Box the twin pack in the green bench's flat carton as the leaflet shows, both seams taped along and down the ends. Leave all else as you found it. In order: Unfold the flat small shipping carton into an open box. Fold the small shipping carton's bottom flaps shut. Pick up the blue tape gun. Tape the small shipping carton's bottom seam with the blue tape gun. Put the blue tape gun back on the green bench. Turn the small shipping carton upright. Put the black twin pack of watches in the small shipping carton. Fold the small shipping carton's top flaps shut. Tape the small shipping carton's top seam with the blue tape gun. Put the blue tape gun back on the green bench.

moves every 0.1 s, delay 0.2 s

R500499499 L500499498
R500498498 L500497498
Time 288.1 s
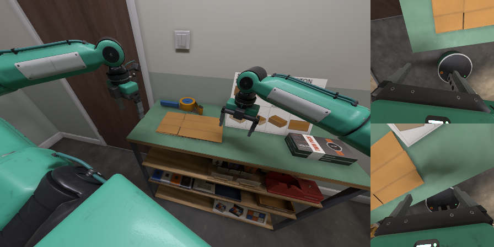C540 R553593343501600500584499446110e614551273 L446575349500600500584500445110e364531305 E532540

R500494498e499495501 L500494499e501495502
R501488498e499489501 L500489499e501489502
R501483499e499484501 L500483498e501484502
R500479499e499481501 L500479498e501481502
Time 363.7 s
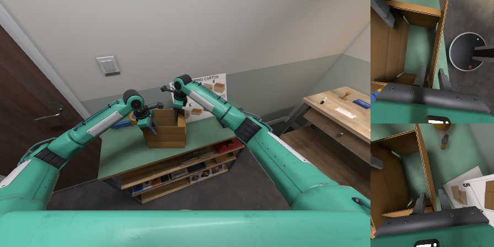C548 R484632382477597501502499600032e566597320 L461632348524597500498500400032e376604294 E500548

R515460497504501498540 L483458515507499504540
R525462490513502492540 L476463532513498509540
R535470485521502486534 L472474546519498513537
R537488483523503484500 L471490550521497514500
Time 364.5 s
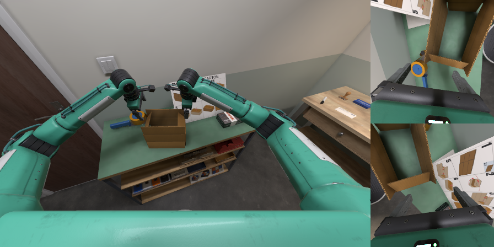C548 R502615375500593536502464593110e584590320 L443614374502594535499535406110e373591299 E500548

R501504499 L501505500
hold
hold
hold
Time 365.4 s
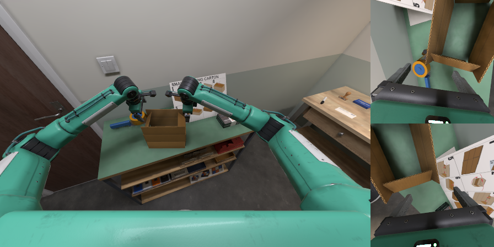C548 R502621375501593537502463593110e585593319 L443621375500593538498538407110e373593297 E500548

R498517499 L503516499
R501515499 L502516498
R501515499 L501515499
R501514499 L500514500
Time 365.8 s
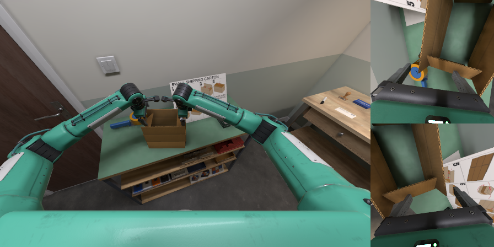C548 R497628375501593537501463593109e582596318 L446628375500593537499537407110e374596297 E500548

R502510499 L499509500
L499505500
hold
hold
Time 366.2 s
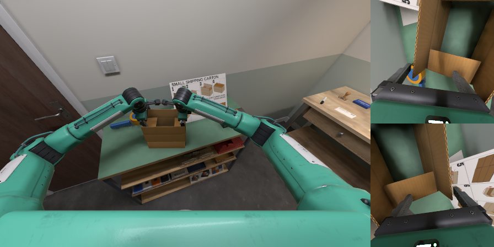C548 R497633375500593537502463593109e581598318 L446633375501593537500537407110e374598297 E500548

R503504500 L499504500
R502505499501500499489 L499505499501501501488
R502506497 L499506497
R503505495501499499488 L499506495501500501478
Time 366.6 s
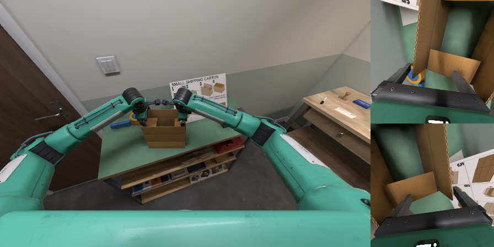C548 R497633375500593537502463593109e581598318 L446633375501593537500537407109e374598297 E500548

R503506493 L499506494
R503506493501500499490 L499505494501500501490
R503507493 L499506494
R502506494500499499492 L499505494501501501492
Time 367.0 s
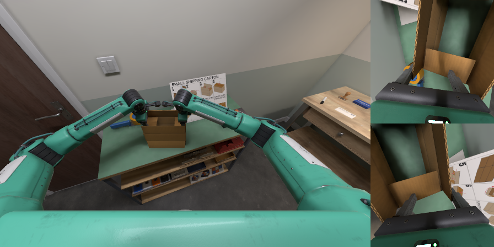C548 R497634373500593537502463593086e582599317 L446634373501593537500537407086e374599296 E500548

R502506494 L499506495
R502506495 L499505495
hold
hold
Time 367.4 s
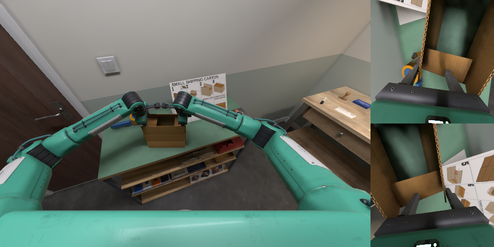C548 R497635371500593538501462593069e582600317 L446635371501593537500537407069e373599295 E500548

R503506499500500499500
hold
hold
R502506498500500499493 L499505498500500501493
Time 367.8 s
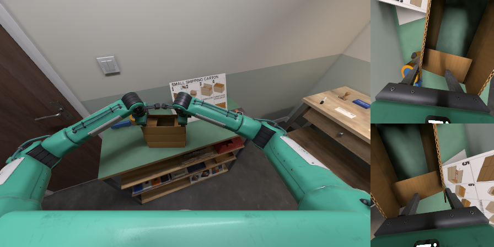C548 R497635371500593538501462593069e583600317 L446635371501593537500537407069e372599294 E500548

R502507496499500499482 L499506497500500501482
R502507495497500499500 L499507495498500501500
R502507494494499500492 L499507494495501501492
R502509495490499500500 L499508495490501501500
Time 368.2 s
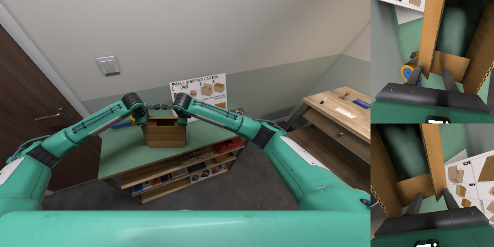C548 R497636370500593537501463593052e582601317 L446636370501593537500537407052e372599294 E500548

R502505497488500500516 L499509496487500500497
R501482500490501501500 L499509497486500500500
R498459500493503504500 L500509498485500501493
R488453490493510515500e501493503 L500509499482501500500
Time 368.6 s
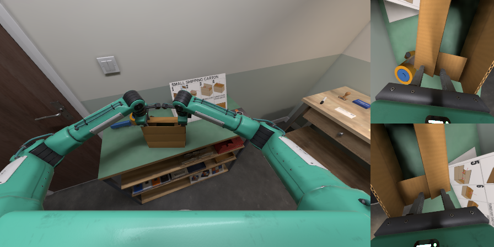C548 R497637368500597526501474597053e581601317 L446637368501597525500525403041e374599296 E500548

R478463477492517527500 L500507501481501500488
R468475471498522532500 L499506503485500500500
R461483471507524530500 L500507503489500500488
R455492472517524525500 L499508503493500500500
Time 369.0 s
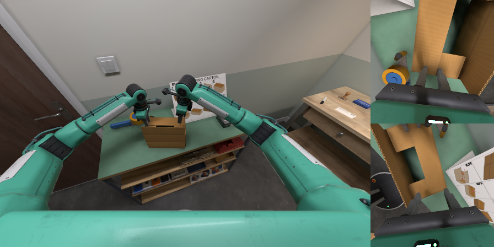C548 R492621364481597516519488597060e581600317 L446638369500600501499501400025e381598302 E500548

R452498475524524521500 L499508503496500500500
R453499476526523519500 L499508501497500501500
R459498478524521517500
R468498482519517513500
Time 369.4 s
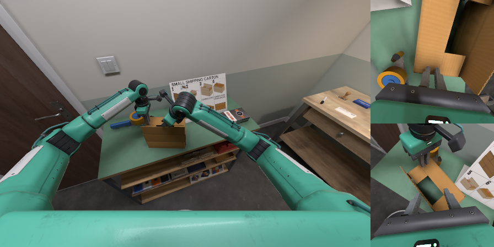C548 R473616353457577547556482581060e577616308 L445638371500600492499492400013e385597306 E500548

R477498486514512509500 L499508498499500500500
R489499493508507505500
hold
hold
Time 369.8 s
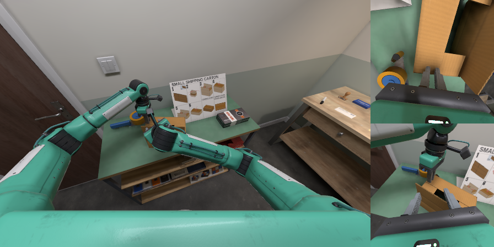C548 R459615345460551576578476557060e565628300 L446638372500600491499491400012e386596307 E500548

R501500500
hold
hold
R499500500
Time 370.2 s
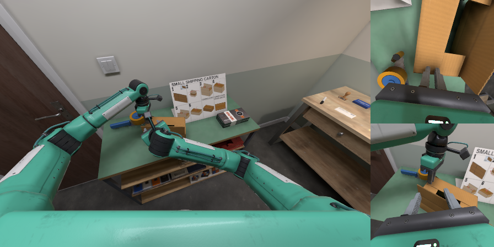C548 R458615345461549578580476555060e563629299 L446638372500600491499491400013e385596307 E500548

hold
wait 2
R491509501501499499500
R483517503502499498500
R485515513502500498500 L499508498
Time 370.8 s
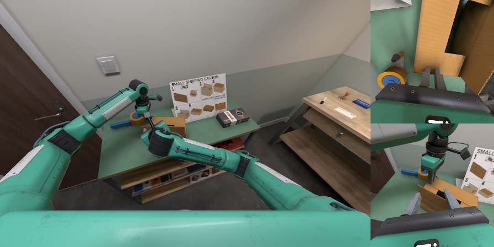C548 R458615345461549578580476555060e563629299 L446638372500600491499491400013e385596307 E500548

R491509523
R497506527499500501500
R501506525498500503500
R502509522497500505500
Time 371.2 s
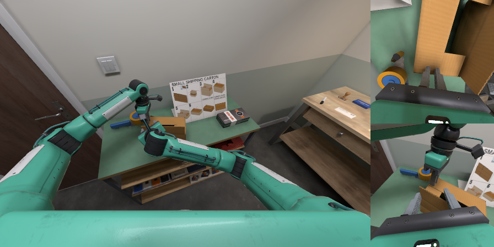C548 R452622352462548579579473554060e560628300 L446638372500600491499491400012e386596307 E500548

R502513521496500506500e508500500
R503518518495500508500e509502497
R503522516494500509500
R503525512493501508500
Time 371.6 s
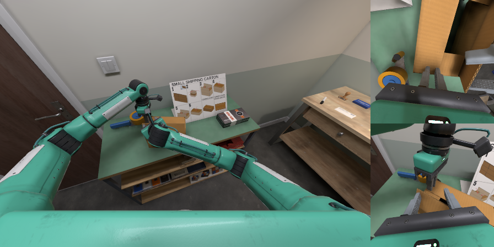C548 R452625360458549577580480556061e561628299 L446638372500600491499491400014e385596307 E500548

R503524509494501507500
R502521506496501505500
R502518504497500502500
R501512501
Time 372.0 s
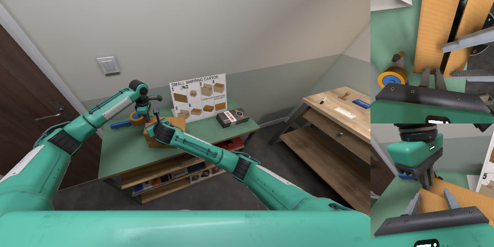C548 R452633365452549572582497557060e564631296 L446638372500600491499491400013e385597307 E500548

R501509499499500499500
hold
hold
L499495498e499494503
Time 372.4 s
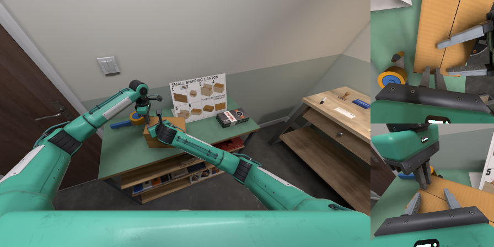C548 R453636366450548572582500557060e565633295 L445638372500600491499491400013e385597307 E500548

L497484499498497500540e495483505
L489479502497485499500e492483502
L482482504497472498500e491491498
L476490505498464501500
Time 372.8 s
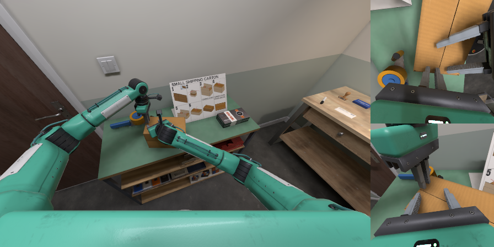C548 R453636366450548572582500557060e565633294 L445635372500599490501490401019e384593307 E500548

L474495507499461505500
L474497508501461508500
L475498508502461508500
L475499507503461507500
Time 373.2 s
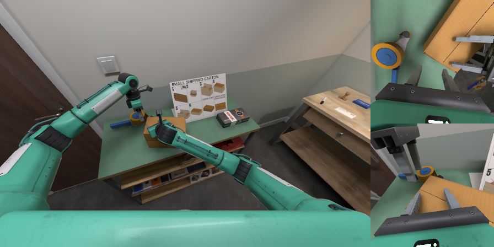C548 R453635366450548572582500557060e565633294 L436630374504599489548488413053e380591306 E500548

L474500507504461505500
L473501508505460503500
L474503508505460502500
L475505508504460500500e492503491
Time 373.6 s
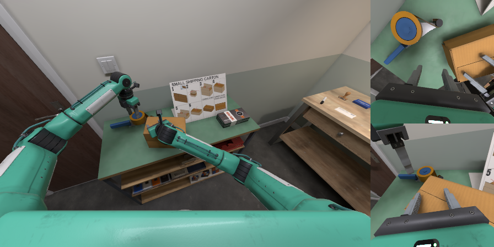C548 R453635366450548572582500557060e565633294 L424630378499600494589498453053e377591302 E500548

L477506508504461497500e491504489
L477507508504461494500e492507488
L476509507504461492500e492510486
L478510507502462489500e493510487
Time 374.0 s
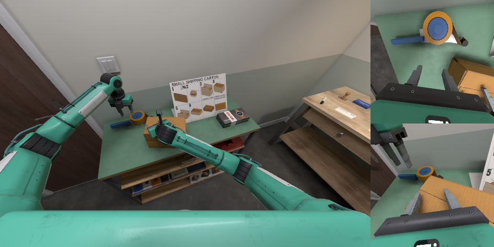C548 R453635366450548572582500557060e565633294 L413632382502600501599498511053e373593298 E500548

L479511507501463487500
L481512508499464485500
L481513507497464483500
L483513507495465481500
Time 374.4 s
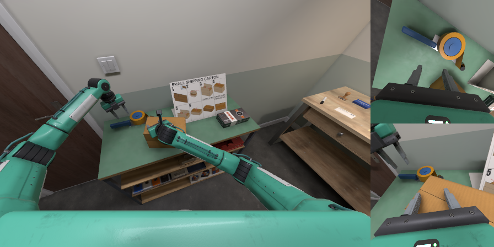C548 R453635366450548572582500557060e565633294 L404636385515599509576483563053e369597292 E500548

L483512506493467480500
L484512506491468479500
L484511506490469478500
L485510505489471479500
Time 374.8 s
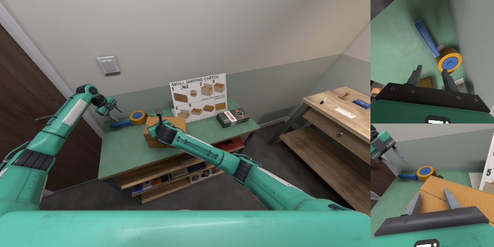C548 R453635366450548572582500557060e565633294 L396642388536592514528475593053e369602288 E500548

L487509505488475481500
L490507504490481485500
L493504503493486490500
L497502501496493495500
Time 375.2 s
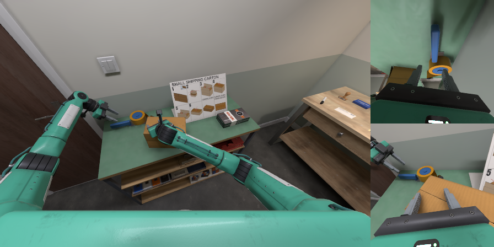C548 R453635366450548572582500557060e565633294 L389647391556581519480491598053e372606288 E500548

hold
hold
hold
hold
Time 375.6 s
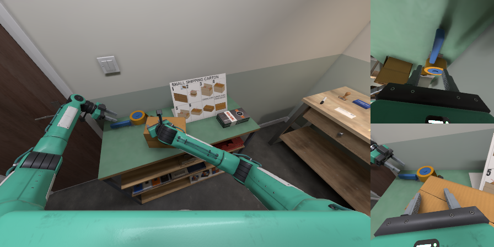C548 R453635366450548572582500557060e565633294 L387648392561576521468500595053e373606289 E500548

hold
Le508505503
Le514510504
Le513510504
L501500499e507504503
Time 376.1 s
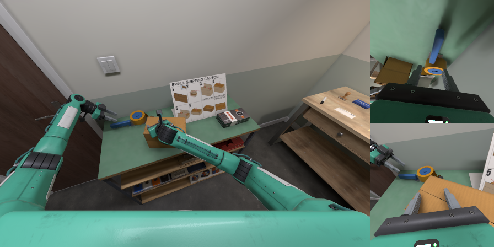C548 R453636366450548572582500557060e565633294 L387648392561577521468500595053e374607289 E500548

Le505503502
hold
hold
hold
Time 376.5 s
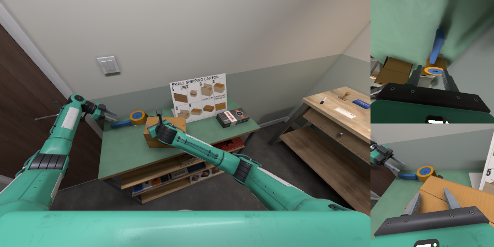C548 R453636366450548572582500557060e565633294 L387648392561577521468500595053e377610290 E500548

L506510502
L511522505
L515531507500501500500
L516534507
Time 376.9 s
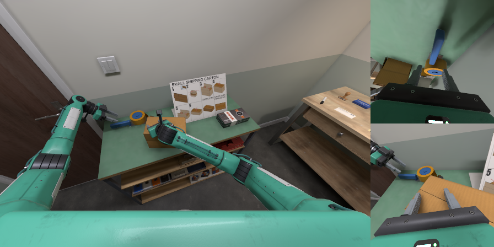C548 R453635366450548572582500557060e565633295 L388651393561577521468500595053e378610291 E500548

L514531505500501500500
L510525503
L506520502
L505517501
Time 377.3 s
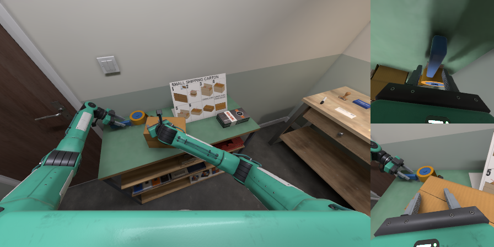C548 R453635366450548572582500557060e565633294 L394665395562576520470500595053e384613295 E500548

L503510500
hold
hold
L502501499500500500460
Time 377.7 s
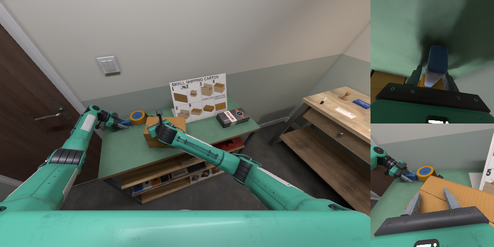C548 R453636366450548572582500557060e565633294 L395670396561577520470500595053e387613297 E500548

L502501499500500500460
L502501499500500499461
hold
hold
